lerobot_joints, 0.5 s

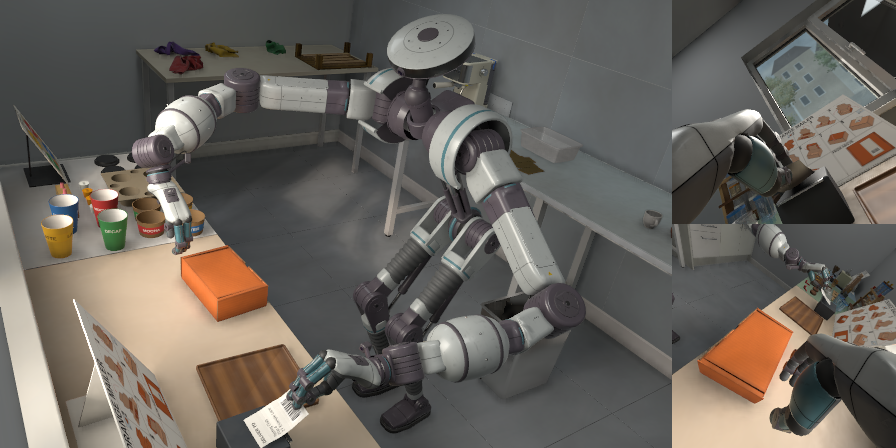R joints 122 32 -100 71 120 -66 -63, 840 -106 887, 1 -14 -99, -8 99 -14, 48, tips 21 24 153, 30 92 154, 6 92 154. L joints 31 57 -7 96 -75 -11 132, 808 553 874, 85 -1 -52, -52 0 -85, 0, tips 22 -49 152, 30 -67 153, 6 -64 154. Torso joints 386. Base. Camera 1297 1309 1784, -50 -72 -48, -85 52 11
{"right_j1.pos": 122.0, "right_j2.pos": 31.8, "right_j3.pos": -100.5, "right_j4.pos": 71.1, "right_j5.pos": 120.1, "right_j6.pos": -66.3, "right_j7.pos": -63.0, "right_grip.pos": 40, "right_thumb_x.pos": 21.1, "right_thumb_y.pos": 23.6, "right_thumb_z.pos": 153.3, "right_index_x.pos": 29.6, "right_index_y.pos": 91.6, "right_index_z.pos": 154.2, "right_middle_x.pos": 6.0, "right_middle_y.pos": 92.5, "right_middle_z.pos": 154.4, "left_j1.pos": 31.1, "left_j2.pos": 57.4, "left_j3.pos": -6.5, "left_j4.pos": 96.1, "left_j5.pos": -75.5, "left_j6.pos": -11.3, "left_j7.pos": 132.1, "left_grip.pos": 0, "left_thumb_x.pos": 21.8, "left_thumb_y.pos": -49.3, "left_thumb_z.pos": 151.7, "left_index_x.pos": 30.1, "left_index_y.pos": -66.7, "left_index_z.pos": 153.4, "left_middle_x.pos": 6.2, "left_middle_y.pos": -64.3, "left_middle_z.pos": 154.0, "t1.pos": 386.2, "forward.pos": 0.0, "left.pos": 0.0, "turn_left.pos": 0.0}

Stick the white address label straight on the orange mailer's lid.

{"right_j1.pos": 122.0, "right_j2.pos": 31.7, "right_j3.pos": -100.5, "right_j4.pos": 71.1, "right_j5.pos": 120.1, "right_j6.pos": -66.3, "right_j7.pos": -63.0, "right_grip.pos": 40, "right_thumb_x.pos": 21.3, "right_thumb_y.pos": 23.7, "right_thumb_z.pos": 153.2, "right_index_x.pos": 28.8, "right_index_y.pos": 91.7, "right_index_z.pos": 154.2, "right_middle_x.pos": 6.0, "right_middle_y.pos": 92.5, "right_middle_z.pos": 154.4, "left_j1.pos": 33.7, "left_j2.pos": 68.1, "left_j3.pos": -18.2, "left_j4.pos": 109.3, "left_j5.pos": -50.1, "left_j6.pos": -28.2, "left_j7.pos": 114.9, "left_grip.pos": 0, "left_thumb_x.pos": 22.5, "left_thumb_y.pos": -56.9, "left_thumb_z.pos": 149.4, "left_index_x.pos": 29.8, "left_index_y.pos": -61.9, "left_index_z.pos": 151.6, "left_middle_x.pos": 6.4, "left_middle_y.pos": -60.3, "left_middle_z.pos": 152.0, "t1.pos": 386.4, "forward.pos": 0.1, "left.pos": 0.0, "turn_left.pos": 0.0}
